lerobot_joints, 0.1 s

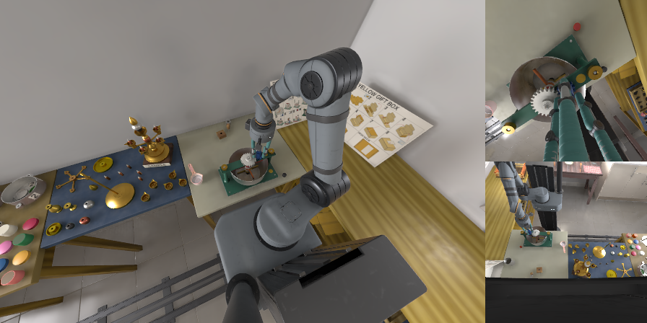R joints 76 -87 20 123 -11 43 -8, 394 -99 177, 0 0 -100, 14 -99 0, 38. Torso joints 803. Base. Head -22 58. Camera 4 143 822, 49 -20 -85, -37 -93 0
{"j1.pos": 76.2, "j2.pos": -86.5, "j3.pos": 20.4, "j4.pos": 122.6, "j5.pos": -11.5, "j6.pos": 43.0, "j7.pos": -8.3, "grip.pos": 29, "t1.pos": 802.6, "forward.pos": 0.0, "left.pos": 0.0, "turn_left.pos": 0.0, "pan.pos": -22.0, "tilt.pos": 57.9}

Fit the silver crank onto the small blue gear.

{"j1.pos": 76.1, "j2.pos": -86.5, "j3.pos": 20.0, "j4.pos": 122.5, "j5.pos": -11.6, "j6.pos": 43.5, "j7.pos": -8.4, "grip.pos": 29, "t1.pos": 802.6, "forward.pos": 0.0, "left.pos": 0.2, "turn_left.pos": 0.0, "pan.pos": -21.8, "tilt.pos": 57.8}
